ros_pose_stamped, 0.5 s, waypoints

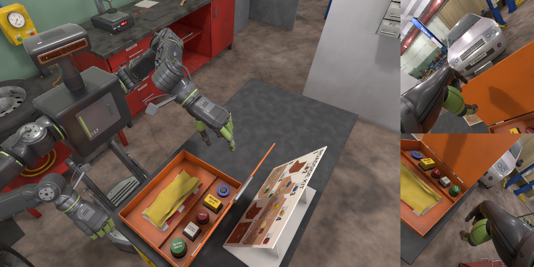R 397 -266 164, -1 0 -100, 99 16 -1, 14, tips 15 26 124, 15 68 126, 7 43 74, -10 40 66, -21 39 59. L 639 41 436, 29 3 -96, -96 -4 -29, 40, tips 15 -9 125, 15 -84 126, 7 -44 74, -10 -40 66, -21 -39 59. Base. Camera 867 -314 932, -43 53 -73, 81 59 -5
right_pose: {position: {x: 0.3974, y: -0.2656, z: 0.1642}, orientation: {x: -0.647, y: -0.762, z: 0.003, w: 0.003}}
right_gripper: {position: 0.0143}
right_thumb: {thumb_x: 0.0147, thumb_y: 0.0262, thumb_z: 0.1243}
right_index: {index_x: 0.0149, index_y: 0.0677, index_z: 0.1256}
right_middle: {middle_x: 0.0066, middle_y: 0.0434, middle_z: 0.0738}
right_ring: {ring_x: -0.0100, ring_y: 0.0404, ring_z: 0.0662}
right_little: {little_x: -0.0215, little_y: 0.0393, little_z: 0.0595}
left_pose: {position: {x: 0.6394, y: 0.0409, z: 0.4359}, orientation: {x: -0.716, y: 0.682, z: -0.094, w: 0.114}}
left_gripper: {position: 0.0396}
left_thumb: {thumb_x: 0.0150, thumb_y: -0.0092, thumb_z: 0.1245}
left_index: {index_x: 0.0152, index_y: -0.0836, index_z: 0.1258}
left_middle: {middle_x: 0.0066, middle_y: -0.0438, middle_z: 0.0738}
left_ring: {ring_x: -0.0096, ring_y: -0.0405, ring_z: 0.0660}
left_little: {little_x: -0.0213, little_y: -0.0387, little_z: 0.0593}
base: {forward: 0.0000, left: 0.0000, turn_left: 0.000}

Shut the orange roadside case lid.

right_pose: {position: {x: 0.3976, y: -0.2655, z: 0.1639}, orientation: {x: -0.647, y: -0.763, z: 0.003, w: 0.004}}
right_gripper: {position: 0.0142}
right_thumb: {thumb_x: 0.0146, thumb_y: 0.0264, thumb_z: 0.1244}
right_index: {index_x: 0.0145, index_y: 0.0677, index_z: 0.1250}
right_middle: {middle_x: 0.0065, middle_y: 0.0435, middle_z: 0.0739}
right_ring: {ring_x: -0.0100, ring_y: 0.0405, ring_z: 0.0660}
right_little: {little_x: -0.0208, little_y: 0.0394, little_z: 0.0594}
left_pose: {position: {x: 0.7498, y: -0.0156, z: 0.4087}, orientation: {x: -0.725, y: 0.640, z: -0.170, w: 0.191}}
left_thumb: {thumb_x: 0.0151, thumb_y: -0.0092, thumb_z: 0.1245}
left_index: {index_x: 0.0152, index_y: -0.0838, index_z: 0.1259}
left_middle: {middle_x: 0.0066, middle_y: -0.0438, middle_z: 0.0739}
left_ring: {ring_x: -0.0097, ring_y: -0.0406, ring_z: 0.0657}
left_little: {little_x: -0.0211, little_y: -0.0387, little_z: 0.0593}
base: {forward: 0.0000, left: 0.0001, turn_left: 0.000}
